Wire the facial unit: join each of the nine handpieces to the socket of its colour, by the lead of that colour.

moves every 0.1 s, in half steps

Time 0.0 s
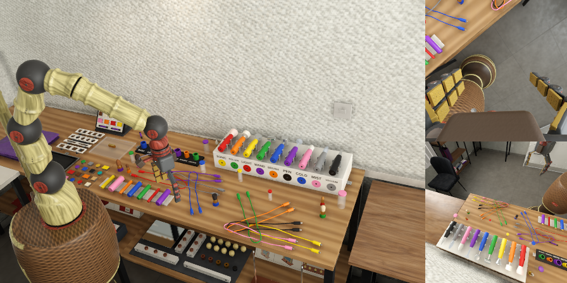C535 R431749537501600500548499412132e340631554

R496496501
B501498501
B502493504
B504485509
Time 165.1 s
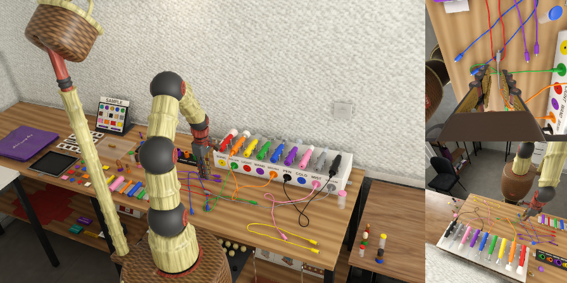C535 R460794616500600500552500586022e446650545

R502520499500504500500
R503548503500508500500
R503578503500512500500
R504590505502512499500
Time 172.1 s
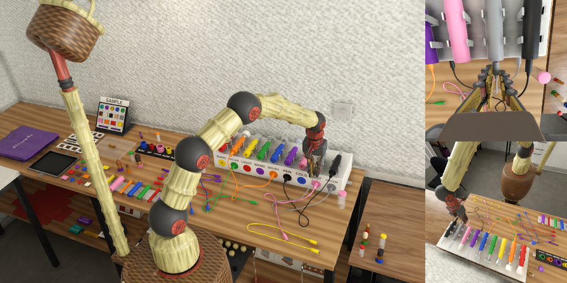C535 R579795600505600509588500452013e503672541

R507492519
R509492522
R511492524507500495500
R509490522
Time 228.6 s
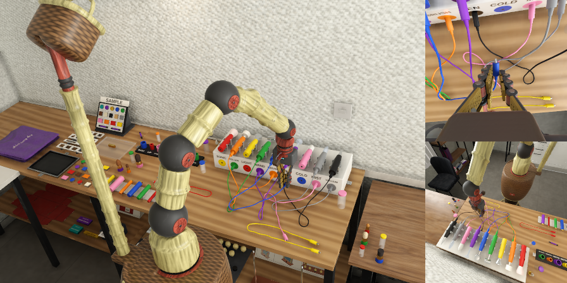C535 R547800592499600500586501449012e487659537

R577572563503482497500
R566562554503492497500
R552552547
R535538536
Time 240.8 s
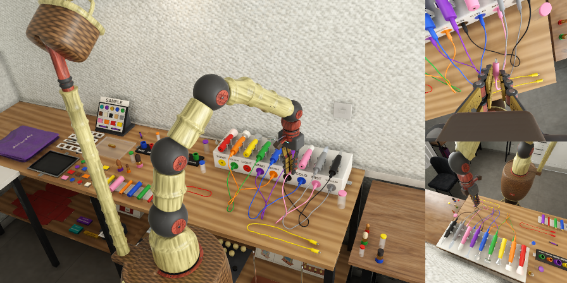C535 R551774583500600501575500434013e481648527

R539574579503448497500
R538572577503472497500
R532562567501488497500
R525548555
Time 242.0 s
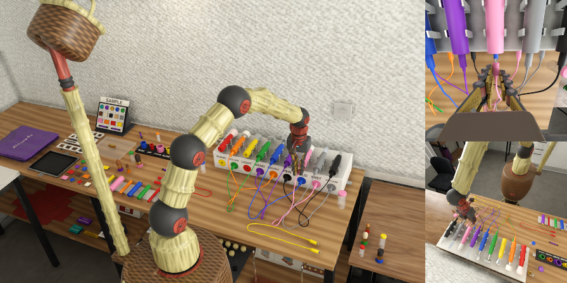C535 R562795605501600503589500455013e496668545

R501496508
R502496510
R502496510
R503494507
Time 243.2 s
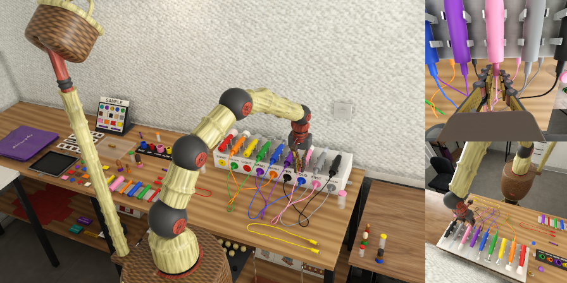C535 R564794609501600502589500455013e497672548

R512492525507500495500
hold
hold
hold
R500494504503500497500
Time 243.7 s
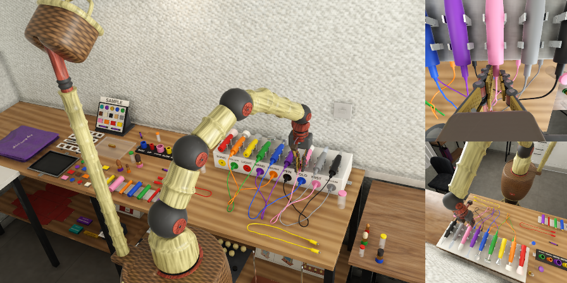C535 R565794610501600502589500455013e498672549

R495496493502500499500
R492498490
hold
hold
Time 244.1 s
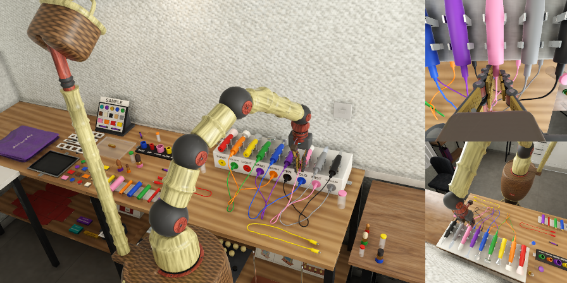C535 R565794610501600503589500455013e497670547

R496494495500500500500
hold
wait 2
R496494495500500500510
hold
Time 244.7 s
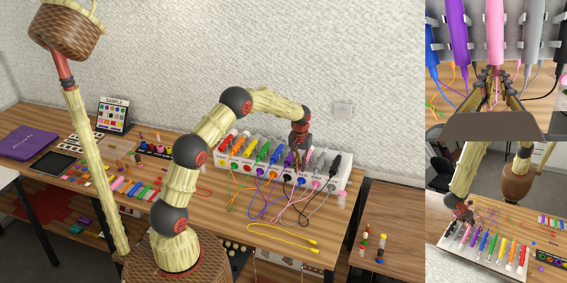C535 R565795610501600504589500455013e497670547

hold
hold
hold
hold
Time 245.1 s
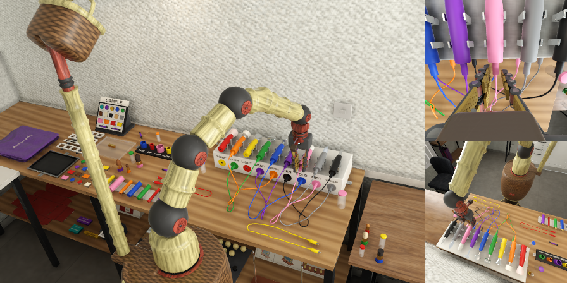C535 R564794609501600503589500455023e497670547

R497496499
R495482487498500501500
R490468469
R491464433500510500500
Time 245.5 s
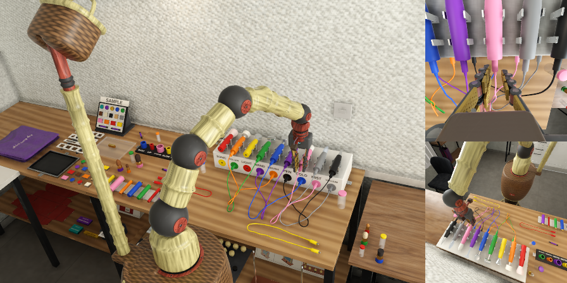C535 R564792607501600503589500455023e496668545

R492472394500526500500
R495482375498548501500
R496492377499570503500
R498496387497582503500
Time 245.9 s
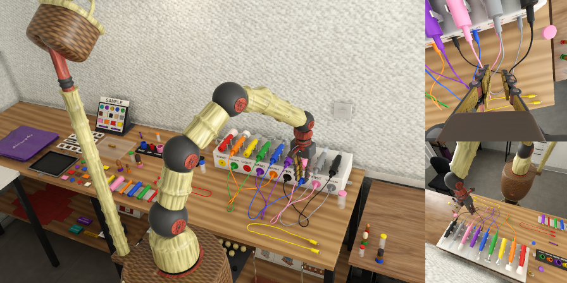C535 R563788583501600503570501429023e492658532

R497498396497584503500
R497496403496584501500
R496494405496584501500
R495494403496582501500
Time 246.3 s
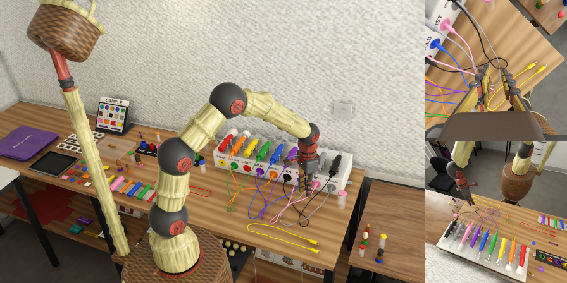C535 R562788563501600501516501401023e491653522

R496496401498582501500
R499504396498582501500
R497514392496578501500
R495526408496562501500
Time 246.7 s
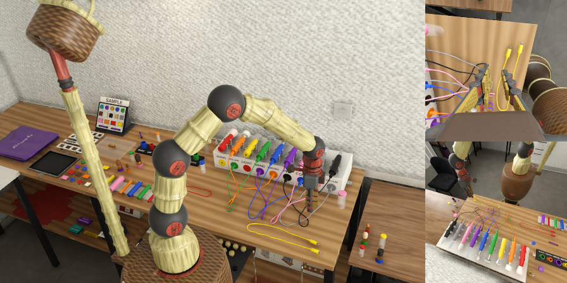C535 R562790541500600501459500409023e490650512

R497528437497540499500
R497522469497520499500
R496508491
hold
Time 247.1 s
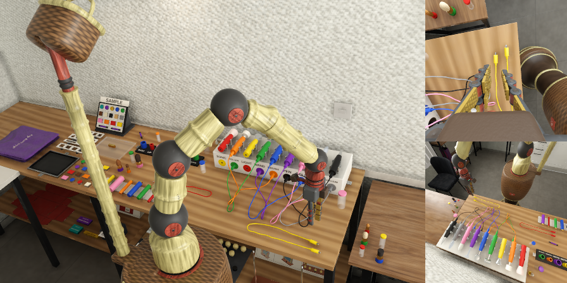C535 R562795532500600500442500419023e492652509

hold
hold
hold
R497514499
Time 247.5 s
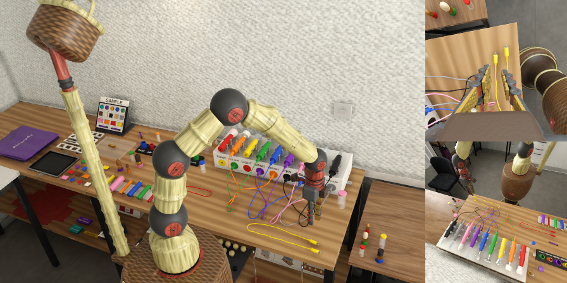C535 R562795532500600499442500418023e492651509

R498534501500502500500
R496560501500506500500
R497574503502506499500
R493580503502504499500
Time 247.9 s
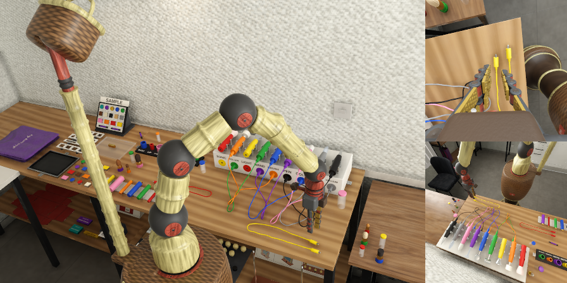C535 R562808533499600500440499420023e498658511

R494574500
R496562500
R497550499
R497536499
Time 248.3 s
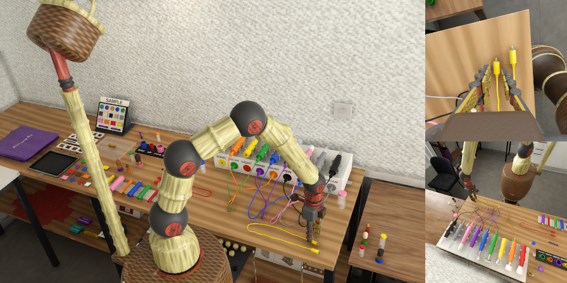C535 R562821533500600500439500421023e504666514

R496526500
R497510499
hold
hold
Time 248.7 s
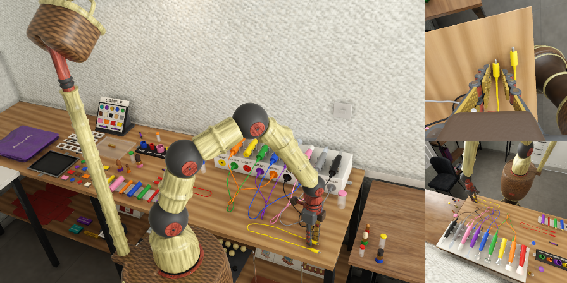C535 R561824533500600500439500421023e506668514

R497496499500502500477
hold
R498496501500500500500
hold
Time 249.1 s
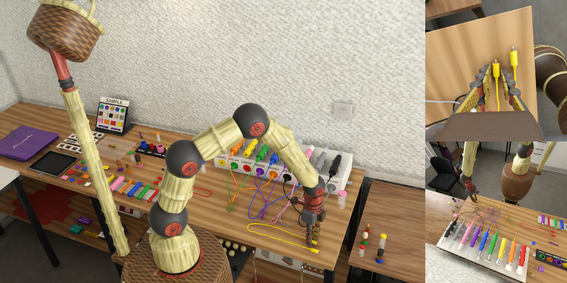C535 R561824533500600500439500421018e506668514

hold
hold
hold
hold
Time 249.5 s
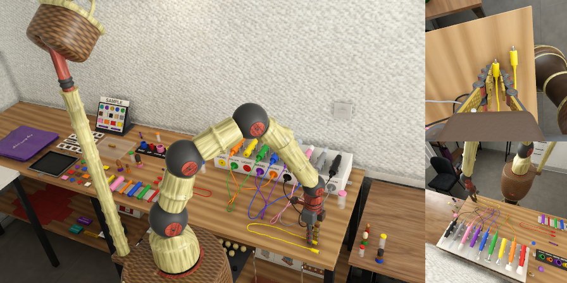C535 R561824533500600500439500421013e506668514

hold
hold
R497474499
R494446502
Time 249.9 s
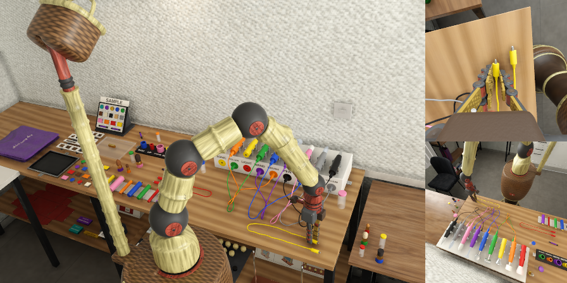C535 R562821533500600500439500421013e505667514

R488410509500494500500
R479386512500488500500
R477368517500480500500
R472364521501474502500
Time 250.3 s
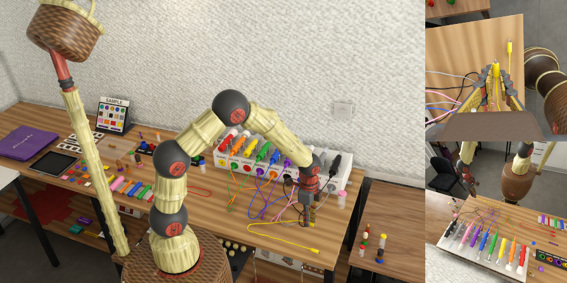C535 R557798536501600500448501415013e492654511

R467366525501470502500
R463370531499466503500
R448380543499464503500
R433394555501462502500
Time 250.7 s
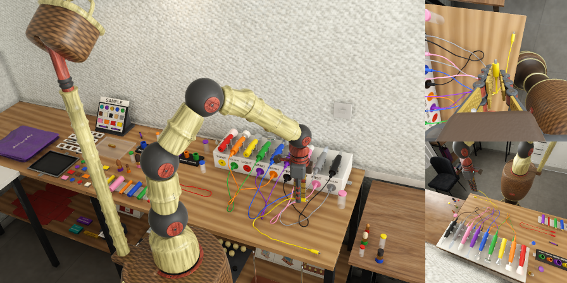C535 R549772544501600500469500405013e475641508

R416418571501458502500
R406440579501456502500
R398468586501456502500
R395486589501456502500
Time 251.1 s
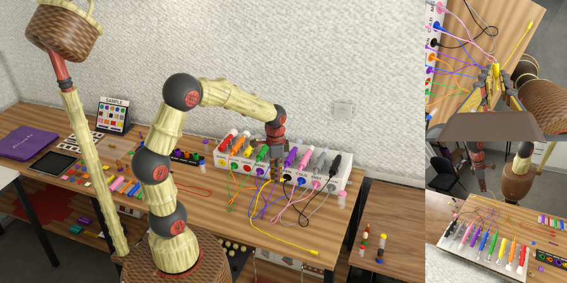C535 R529762561501600500500500400013e460635508

R394500592501454502500
R395504589501452502500
R395508589503452503500
R395508589503454503500
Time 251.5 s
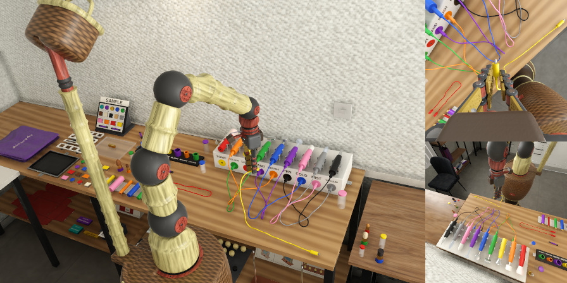C535 R508763580501600500533500406013e454635512

R396512591503454501500
R398516592501454502500
R403526595501456502500
R411536598503458501500
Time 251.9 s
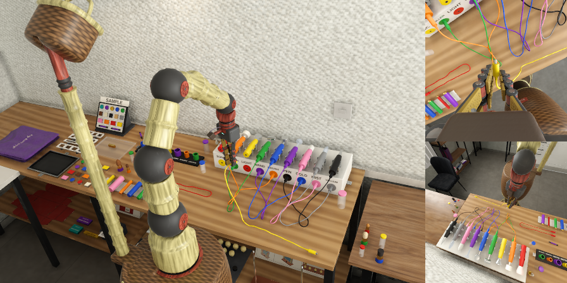C535 R488768600502600500561499421013e451637522

R423550600503458503500
R435562600503460503500
R450574598503464501500
R460584597503466501500
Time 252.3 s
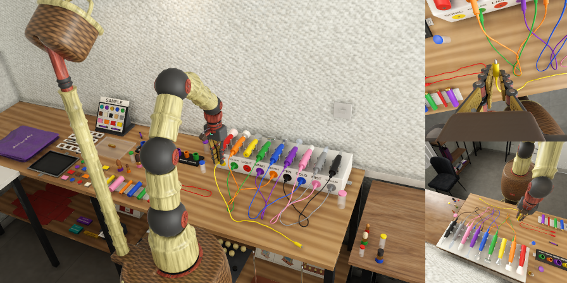C535 R476782621501600500580499440013e451645540

R469592593503470501500
R479596591503474501500
R484596587504482500500
R487592584504488500500
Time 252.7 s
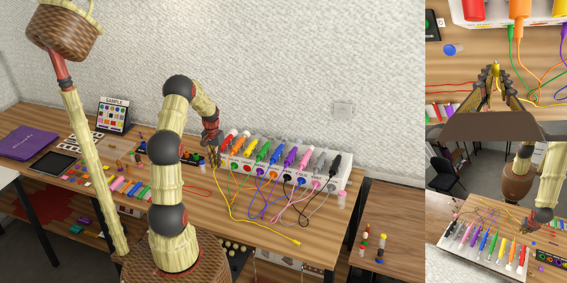C535 R471802641501600500589500454013e452661561

R494580573
R498564561
R504546544
R506530528
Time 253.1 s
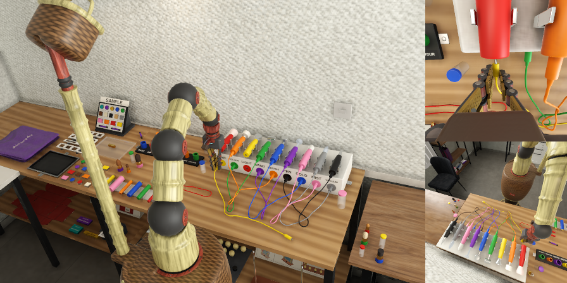C535 R471814653501600501589500455013e453675574

R505514513
hold
hold
R501496497
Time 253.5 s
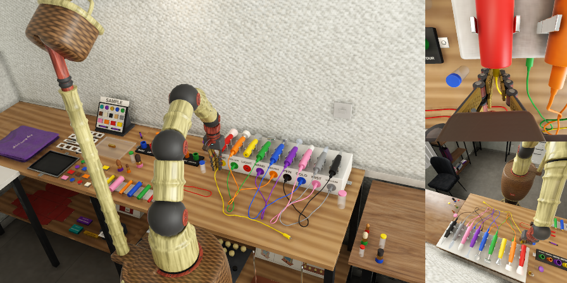C535 R472816654501600501589500455013e453677575

hold
hold
R501496497
R503496497
hold
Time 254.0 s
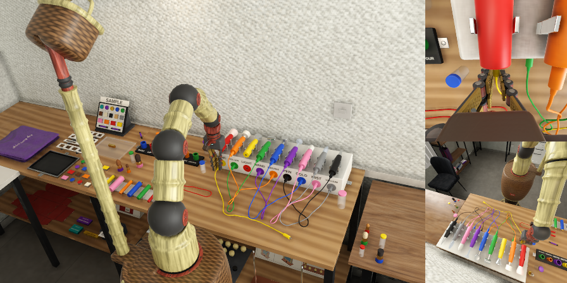C535 R472816654501600501589500455013e454677575

hold
hold
R502496499
R503494503
R505494507
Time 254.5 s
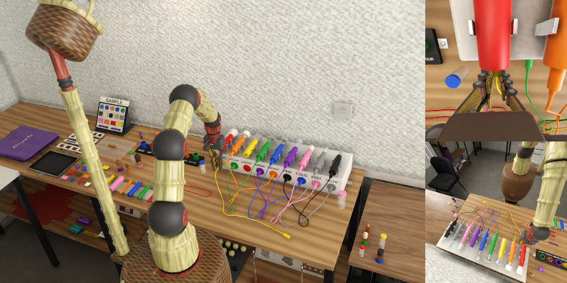C535 R472816654501600501589500455013e454678575

R505496509
R505498509
R505496507
R505496507
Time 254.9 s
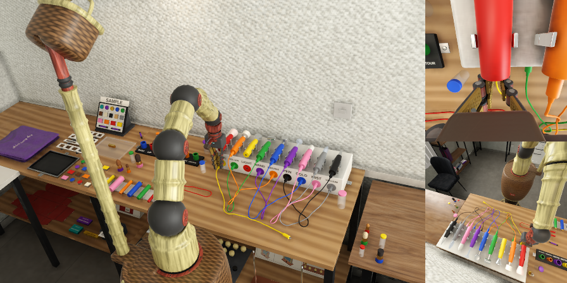C535 R473816657500600501589500455013e454679577

R507494506502500499500
R507494508
R509494512504500499500
R508494514
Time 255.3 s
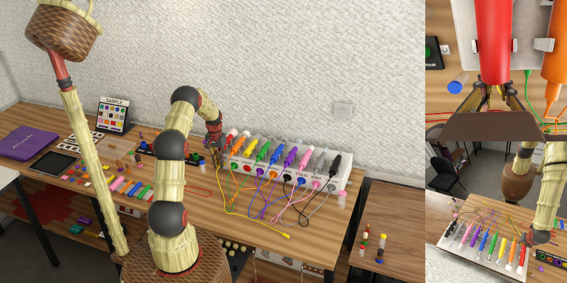C535 R474815657501600501589500455013e455680577

R510492515506500498500
R512492519
R511490517506500498500
R512490519
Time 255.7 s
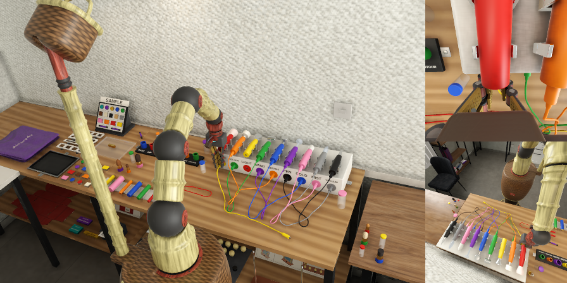C535 R475815658501600501590500455013e455681578

hold
hold
hold
R504494505506500498500
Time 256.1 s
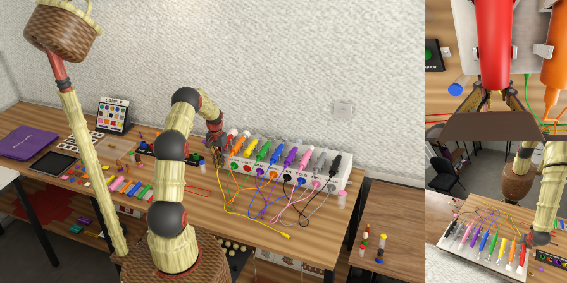C535 R475815659500600501590500455013e455682579

R497496493502500499500
R496498491
hold
hold
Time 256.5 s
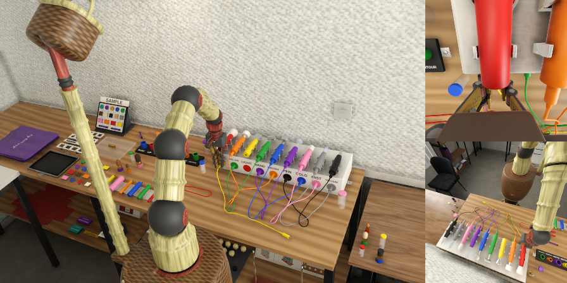C535 R475815659501600502590500455013e455680577

R498498490
R496498489
hold
hold
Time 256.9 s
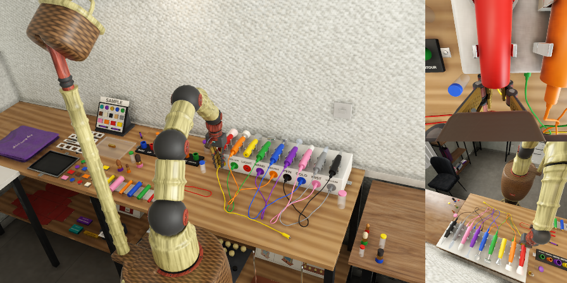C535 R475815659501600502589500455013e454679577

hold
R500496496500500500500
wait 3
R501496497
hold
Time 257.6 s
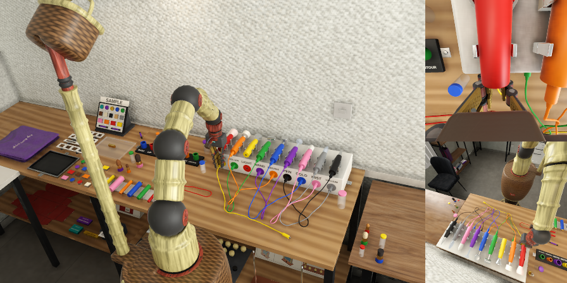C535 R475815659501600502589500455013e455680577

hold
hold
R501496497500500500510
hold
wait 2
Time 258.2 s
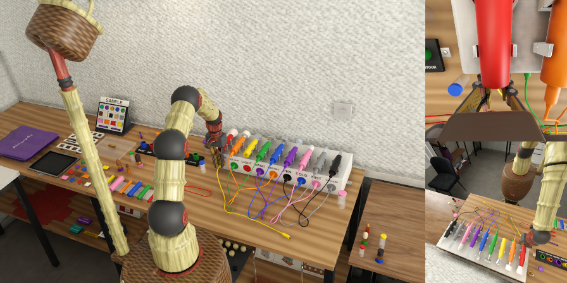C535 R475815659501600502589500455017e455680577

hold
hold
R499492496
R493472488498500501500
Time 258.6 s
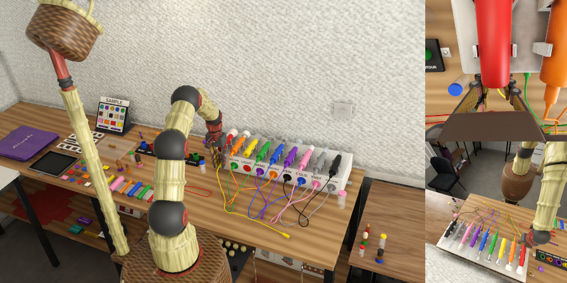C535 R474815658501600502589500455023e455680577

R486444480498498501500
R477406479500488500500
R462388480498474501500
R435392486498456501500
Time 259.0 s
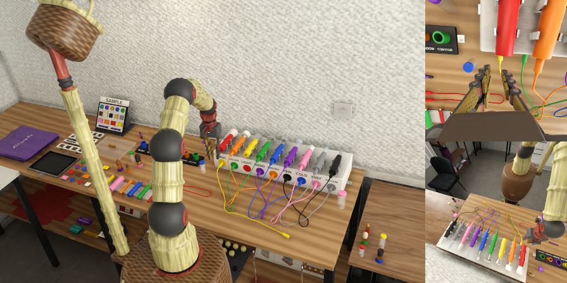C535 R468796655501600502594500467023e451668570

R408418488498438501500
R383452491498424501500
R375480492496418501500
R373494493496416501500
